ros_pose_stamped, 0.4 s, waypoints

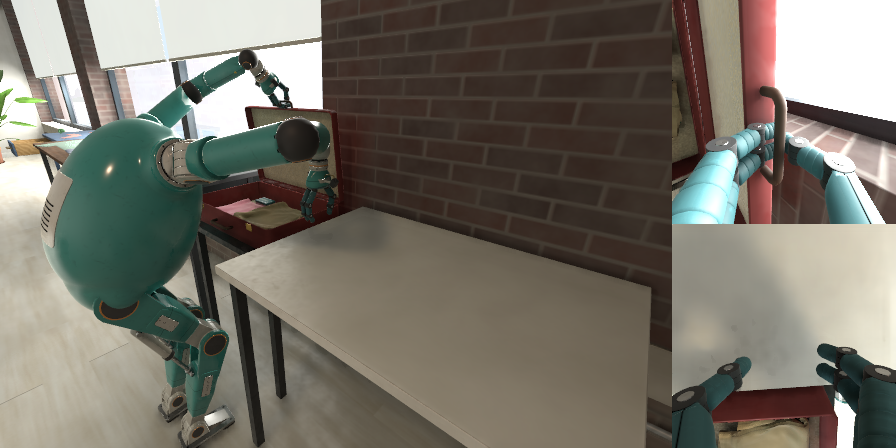R 411 -349 178, 0 0 -100, -100 -1 0, 69, tips 0 -44 146, 12 43 146, -12 42 146. L 655 110 500, 75 3 -66, 66 2 75, 0, tips 0 0 143, 12 -8 144, -12 -8 144. Base. Camera -260 -1086 552, 66 65 -38, 70 -71 0
right_pose: {position: {x: 0.4112, y: -0.3487, z: 0.1782}, orientation: {x: 0.709, y: -0.705, z: 0.001, w: 0.002}}
right_gripper: {position: 0.0693}
right_thumb: {thumb_x: 0.0000, thumb_y: -0.0437, thumb_z: 0.1456}
right_index: {index_x: 0.0115, index_y: 0.0430, index_z: 0.1464}
right_middle: {middle_x: -0.0115, middle_y: 0.0424, middle_z: 0.1464}
left_pose: {position: {x: 0.6545, y: 0.1101, z: 0.5001}, orientation: {x: 0.633, y: 0.657, z: 0.296, w: 0.283}}
left_gripper: {position: 0.0000}
left_thumb: {thumb_x: 0.0000, thumb_y: 0.0003, thumb_z: 0.1429}
left_index: {index_x: 0.0115, index_y: -0.0076, index_z: 0.1445}
left_middle: {middle_x: -0.0115, middle_y: -0.0076, middle_z: 0.1444}
base: {forward: 0.0000, left: 0.0000, turn_left: 0.000}

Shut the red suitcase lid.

right_pose: {position: {x: 0.4113, y: -0.3486, z: 0.1781}, orientation: {x: 0.710, y: -0.705, z: 0.001, w: 0.002}}
right_gripper: {position: 0.0699}
right_thumb: {thumb_x: 0.0000, thumb_y: -0.0445, thumb_z: 0.1455}
right_index: {index_x: 0.0115, index_y: 0.0430, index_z: 0.1469}
right_middle: {middle_x: -0.0115, middle_y: 0.0428, middle_z: 0.1464}
left_pose: {position: {x: 0.6286, y: 0.1101, z: 0.4987}, orientation: {x: 0.634, y: 0.657, z: 0.296, w: 0.282}}
left_thumb: {thumb_x: 0.0000, thumb_y: -0.0047, thumb_z: 0.1404}
left_index: {index_x: 0.0115, index_y: -0.0055, index_z: 0.1434}
left_middle: {middle_x: -0.0115, middle_y: -0.0050, middle_z: 0.1434}
base: {forward: 0.0000, left: -0.0001, turn_left: 0.000}
